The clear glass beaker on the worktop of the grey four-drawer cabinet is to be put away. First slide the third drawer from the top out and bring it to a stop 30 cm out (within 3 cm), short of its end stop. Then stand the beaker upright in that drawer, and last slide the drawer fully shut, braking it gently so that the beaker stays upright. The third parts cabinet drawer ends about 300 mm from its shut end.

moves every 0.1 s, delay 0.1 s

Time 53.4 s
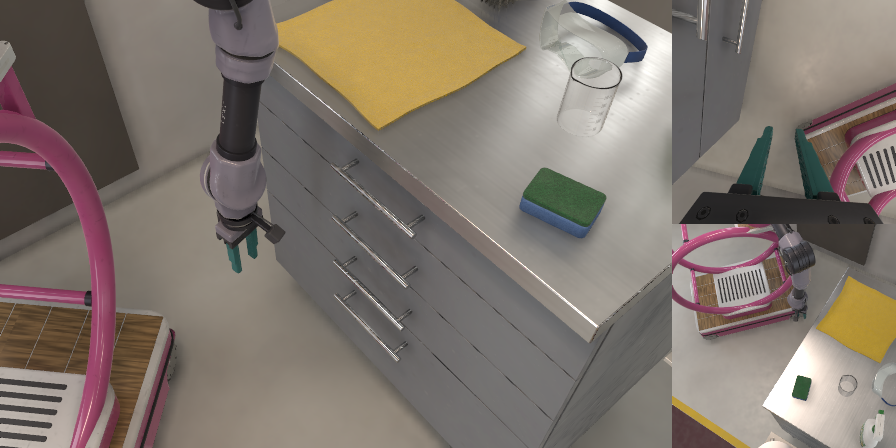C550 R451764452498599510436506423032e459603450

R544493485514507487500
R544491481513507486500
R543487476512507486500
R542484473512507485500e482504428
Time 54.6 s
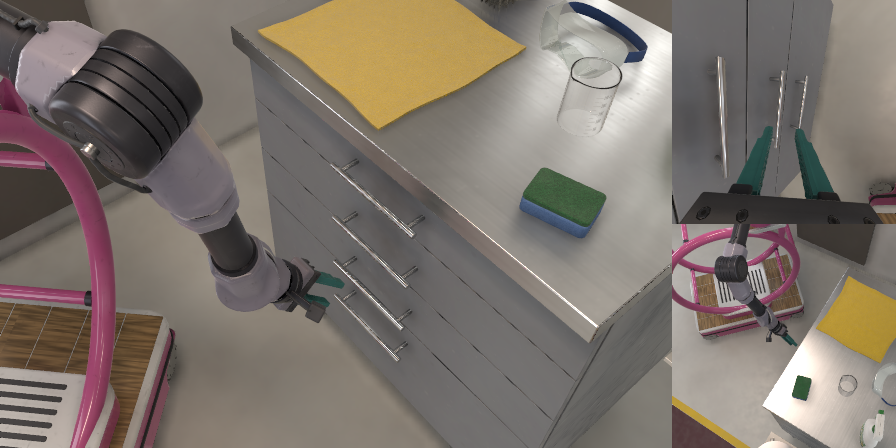C550 R491750425548578539439562451032e444606382

hold
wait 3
R499498500
hold
R499498500
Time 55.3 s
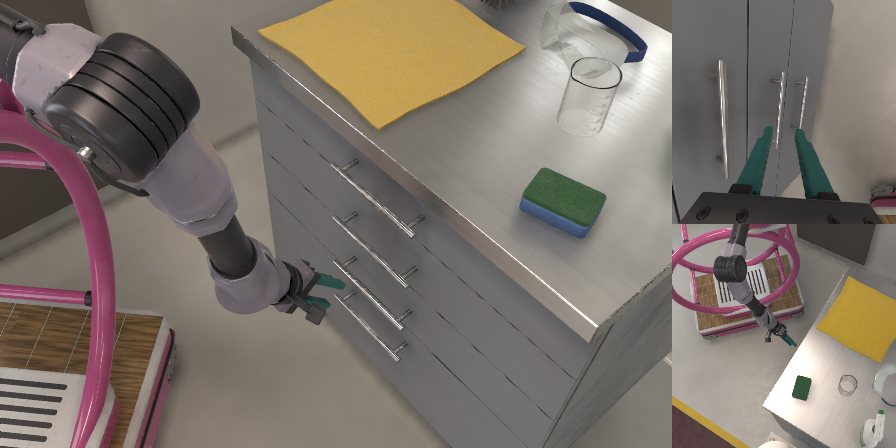C550 R492749424549578540440563451032e444606381

hold
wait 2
R501501502
R504505505
R508510511
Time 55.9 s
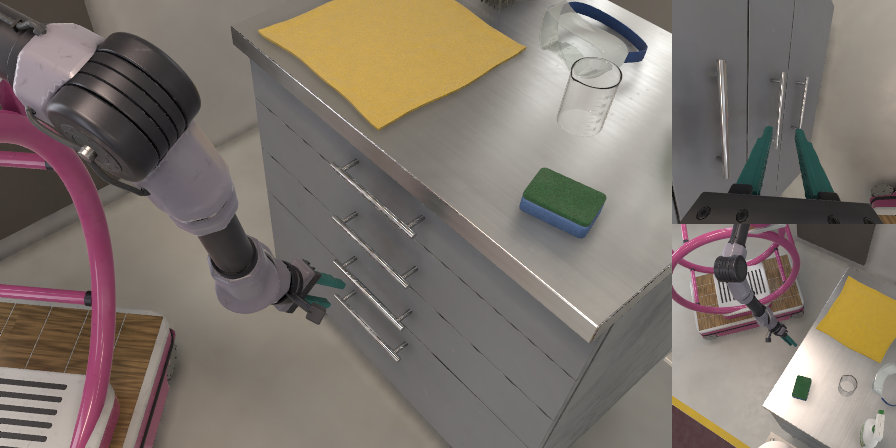C550 R492750425549578540440563451032e444606382

R512515514499500500500
R516521519499500501500
R519525520
R519528520e503533520
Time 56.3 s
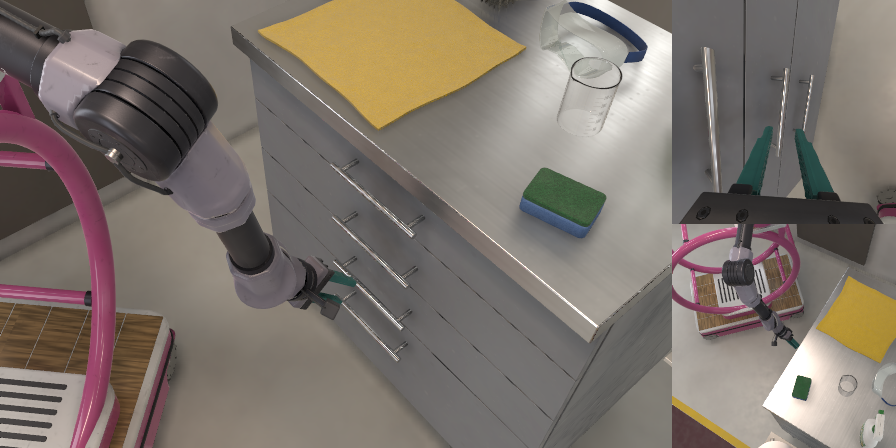C550 R498757431548578539439562451032e446612388

R518528518e500534518
R517525515e499532516
R515522513e498529515
R511518509e497524512
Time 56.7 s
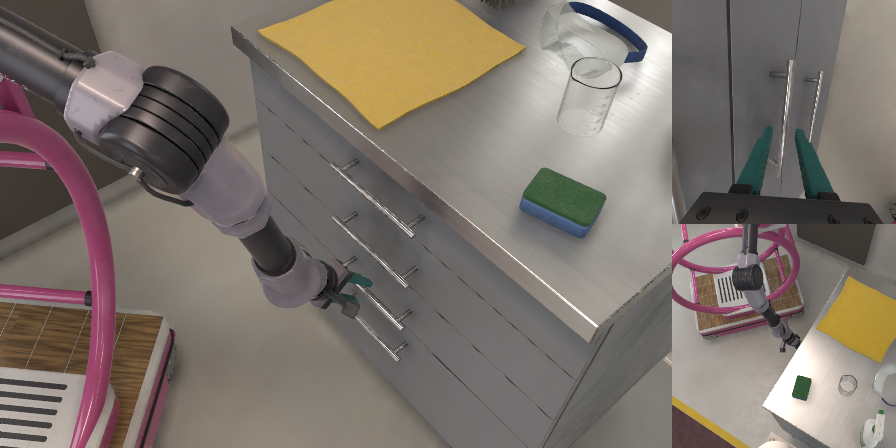C550 R505769439548579539439562451032e447626395

R508514507e497519509
R506508504e497513505
R503505503e498508504
Re499504502
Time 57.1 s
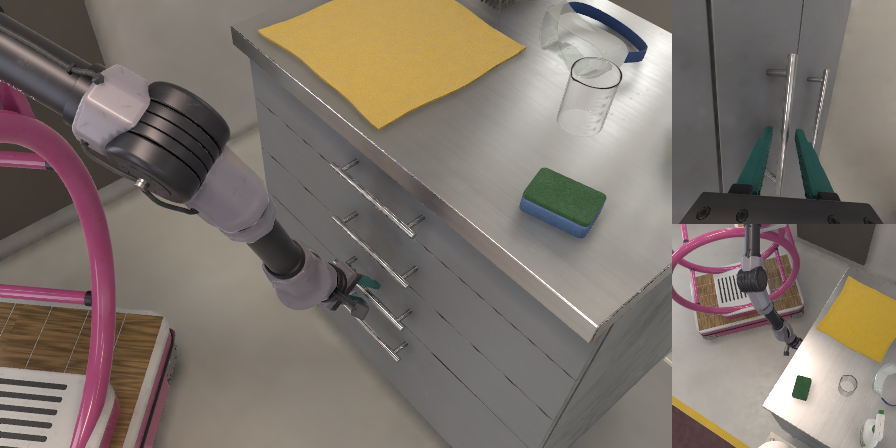C550 R509774441548579539439562451032e446634399

hold
hold
R500499500500500500468
hold
hold
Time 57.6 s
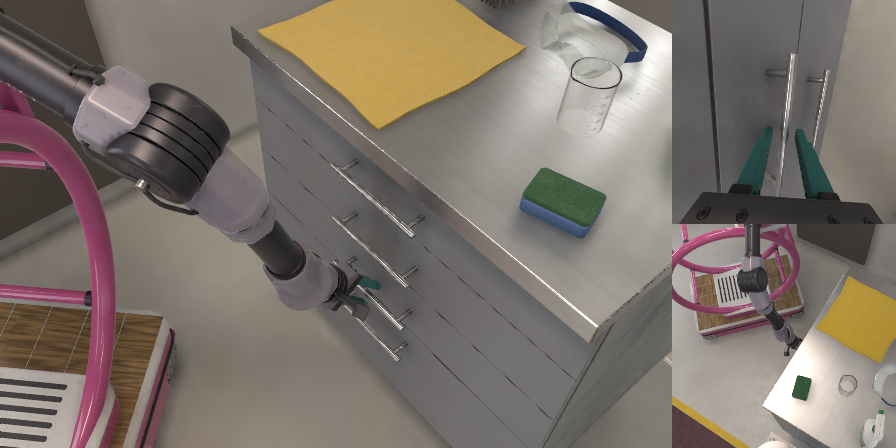C550 R509775441548579539439562450032e446635400

R499498500
hold
hold
hold
hold
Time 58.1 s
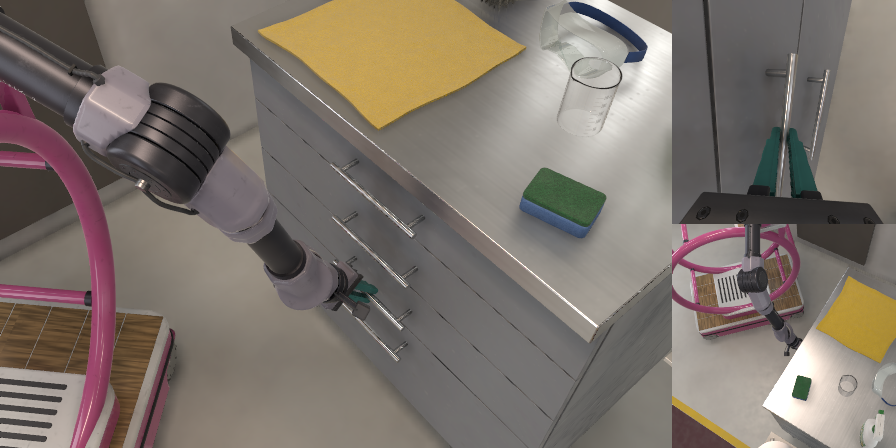C550 R509775441548579539439562451011e446635400

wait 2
R497498498
R494498496500500500500
R489498491
R483498486499500501500
R474499480
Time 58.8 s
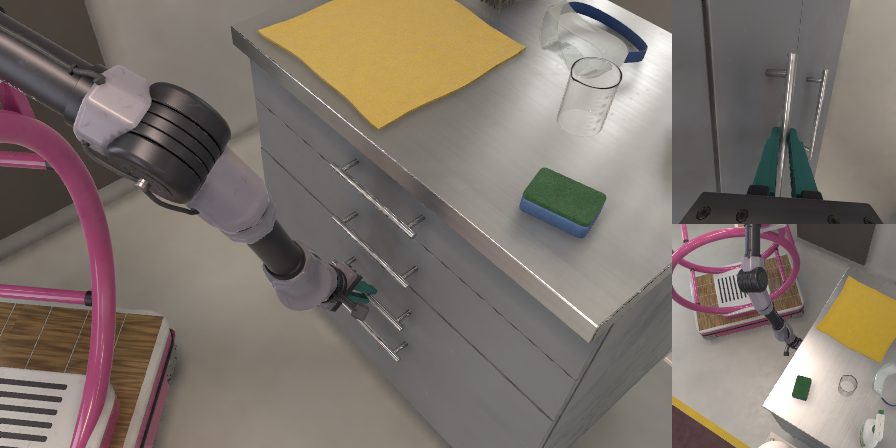C550 R508775441548579539439562451011e446634399

R469499476e494492480
R466499473499500502500e493492478
R465499472498500502500e492491478
R462499469498500502500
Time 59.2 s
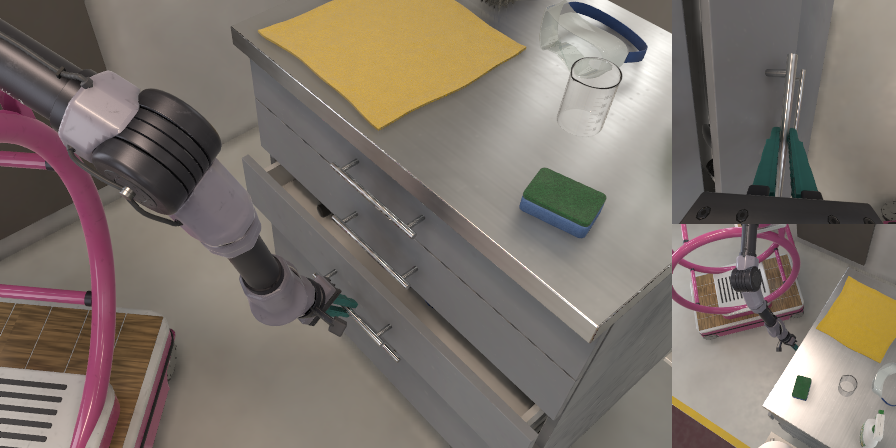C550 R499775434548579538438561450011e444631392

R460499467498500502500
R459499467
R459499467498500502500
R459499467498500502500e486494476
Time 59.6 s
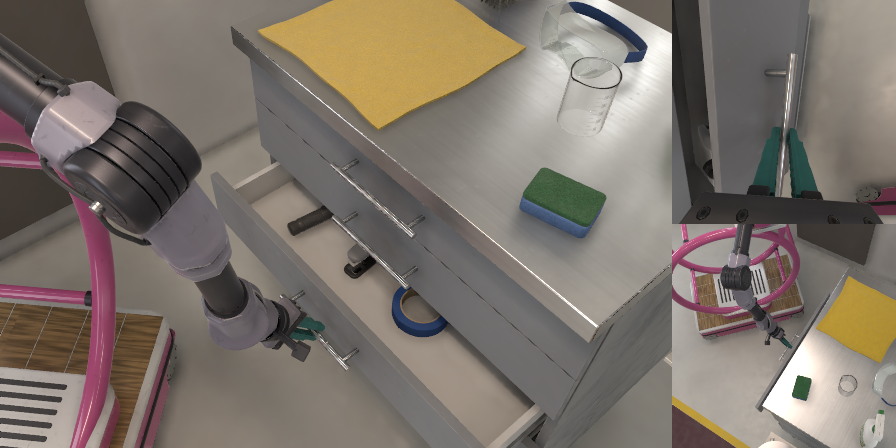C550 R482775420545581537437558449011e439628382

R460499467498500502500e484495476
R461499468498500502500e485496478
R463499470e486496481
R468499474499500502500e488496484
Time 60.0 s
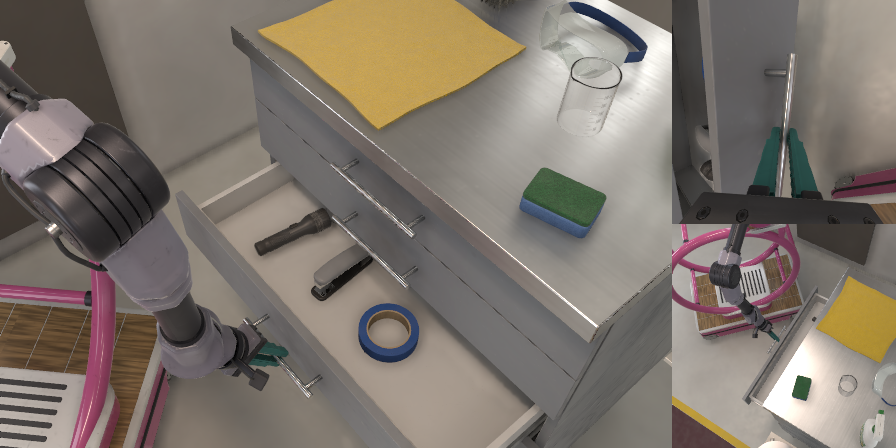C550 R467775408544583535436556448011e433626372

R472499477498500502500e489497487
R478499482
R482499485
R487499489499500501500
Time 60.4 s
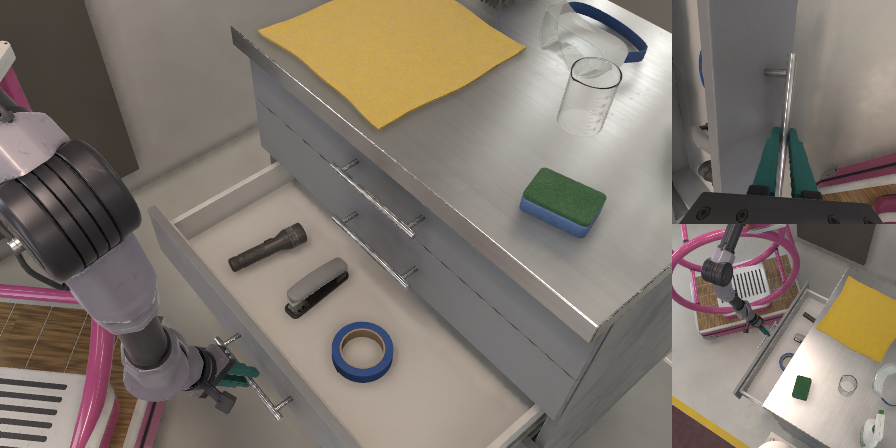C550 R455775398542584534435554447011e427625366

R491499493499500501520
R495499496
hold
hold
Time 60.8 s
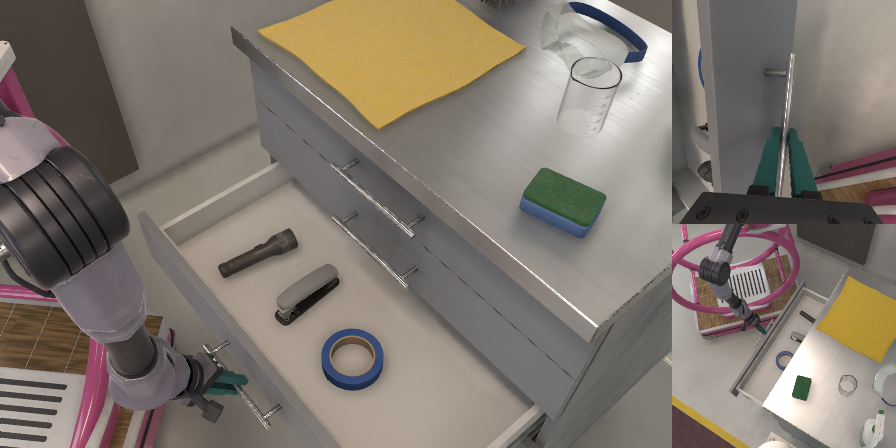C550 R450775394542584534434554447023e425625364

hold
hold
hold
hold
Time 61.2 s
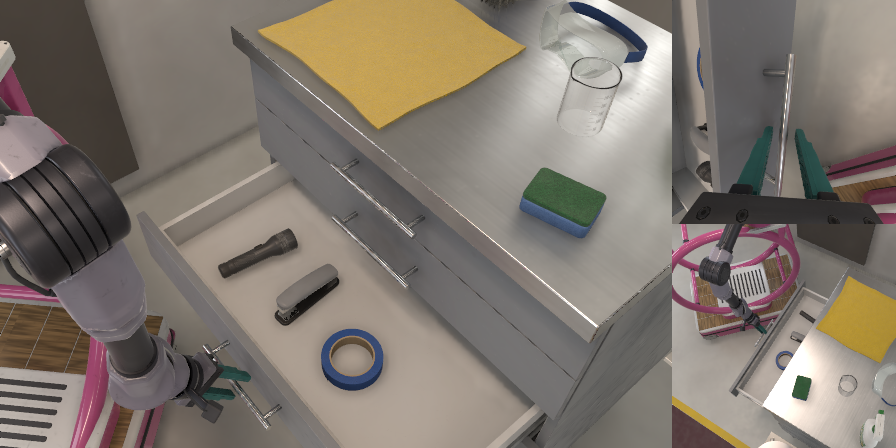C550 R450775394541585533434553447031e426624364

R500499500
R501499499
hold
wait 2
R497495499
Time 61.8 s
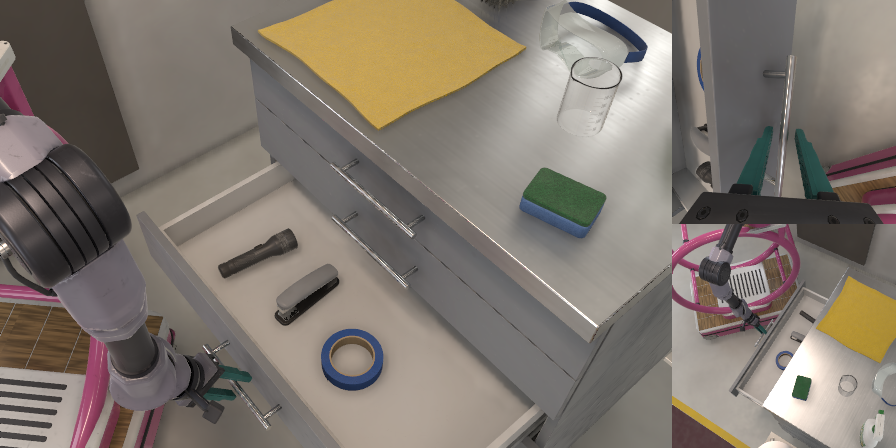C550 R450775394541585533434553447031e426624364

R495489497
R493479494499499500500
R492470493499498499500
R493459494498497499500e503461494
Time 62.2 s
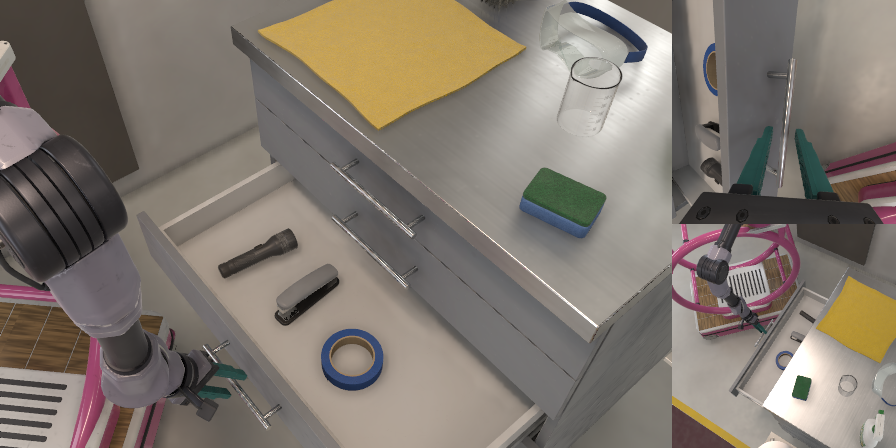C550 R448769392541585533435553446031e426620363

R496452496496497498500e506453497
R504448501495496498500e511448505
R512448505495495497500
R520449509495494497500
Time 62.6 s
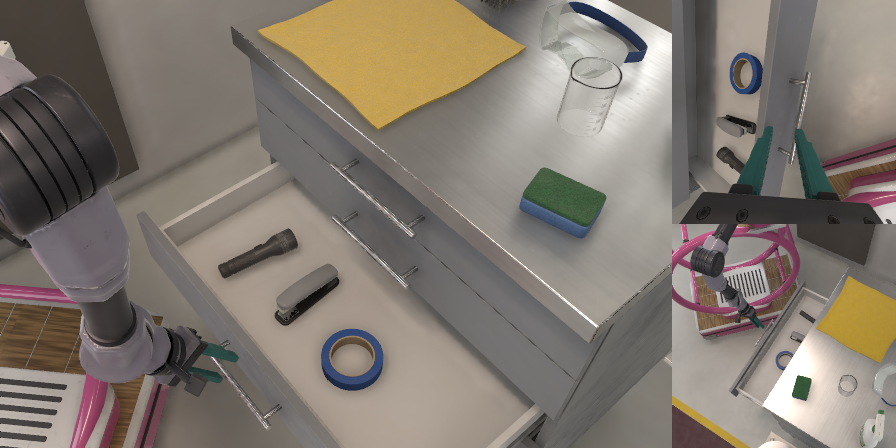C550 R448750391542586530439551440031e429602362

R524451512494494497540
R528453513494494497540e517452528
R530453514494494497540e513453529
R531453514494494497540
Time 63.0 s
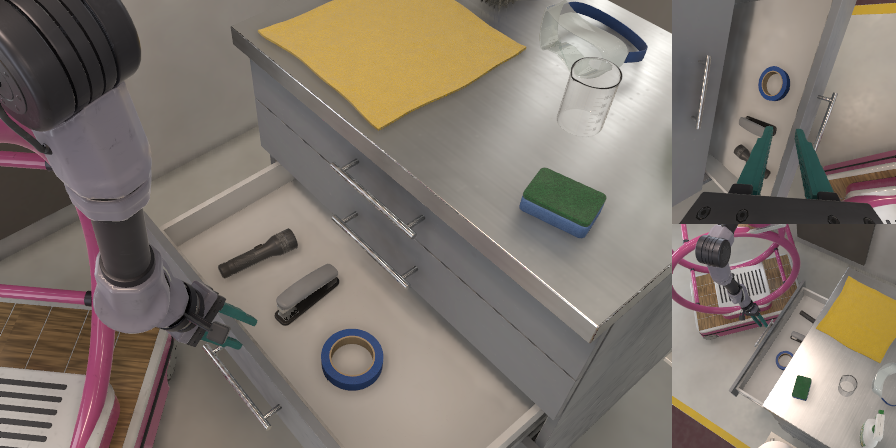C550 R459730396543586526446548431031e436581372

R531454515495494497540
R530454514495494497527
R530453513494495497500e500456531
R531452515494494496500
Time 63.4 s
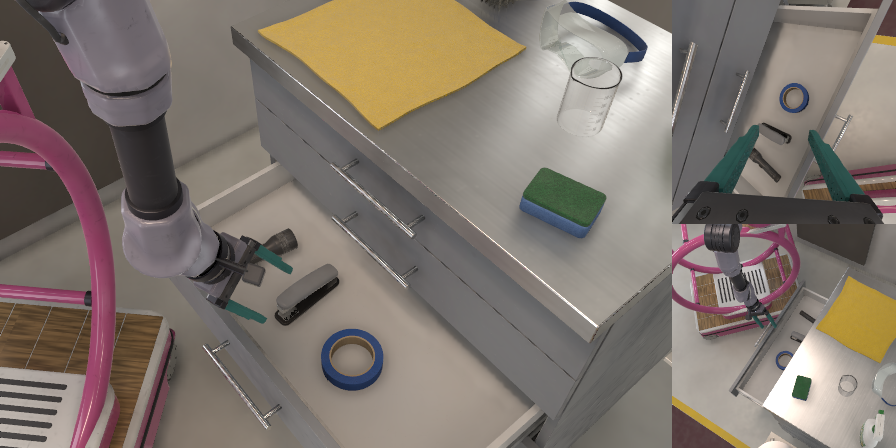C550 R470714401545586523453545424071e440562386

R531453514494494496500
R530454514494494497500
R530453513494495497500
R530453513494495497500e486464524
